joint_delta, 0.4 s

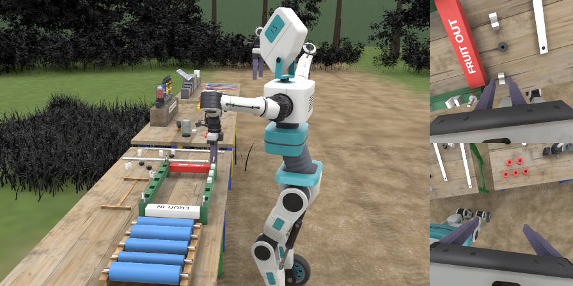R joints 8 130 19 96 -45 108 -162, 310 -403 427, 0 0 -100, 0 -100 0, 128. L joints 105 44 -120 123 89 -68 85, 365 179 54, 0 0 -100, 16 -99 0, 34. Torso joints 368. Base. Camera -284 1879 721, 34 -89 -29, -93 -36 1

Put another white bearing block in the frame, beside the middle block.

R499502502496501502498500 L488487475490478528494500 T498 B500500500
